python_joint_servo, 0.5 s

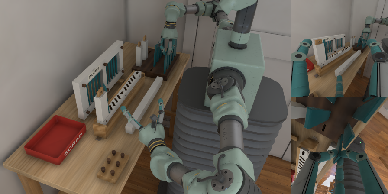R joints 101 84 -96 123 -114 106 12, 349 -386 128, 2 15 -99, -99 10 -1, 5, tips 0 -13 145, 7 5 143, -7 6 143. L joints 58 99 -101 138 -126 -41 -36, 320 235 197, 56 -83 6, -74 -46 50, 142, tips 0 82 147, 71 -41 147, -71 -41 147. Torso joints 343. Base. Camera 124 945 847, 20 -76 -61, -96 -27 2
right.servo_j([1.770, 1.458, -1.673, 2.154, -1.985, 1.848, 0.213])
right.gripper.move(0.005)
right.move_thumb(0.000, -0.013, 0.145)
right.move_index(0.007, 0.005, 0.143)
right.move_middle(-0.007, 0.006, 0.143)
left.servo_j([1.004, 1.728, -1.760, 2.407, -2.201, -0.722, -0.635])
left.gripper.move(0.142)
left.move_thumb(0.000, 0.082, 0.147)
left.move_index(0.071, -0.041, 0.147)
left.move_middle(-0.071, -0.041, 0.147)
torso.move(0.343)
base.move(0.000, 0.000, 0.000)

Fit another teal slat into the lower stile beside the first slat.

right.servo_j([1.814, 1.451, -1.644, 2.144, -1.980, 1.929, 0.182])
right.gripper.move(0.000)
right.move_thumb(0.000, 0.001, 0.138)
right.move_index(-0.004, -0.004, 0.135)
right.move_middle(0.003, -0.005, 0.136)
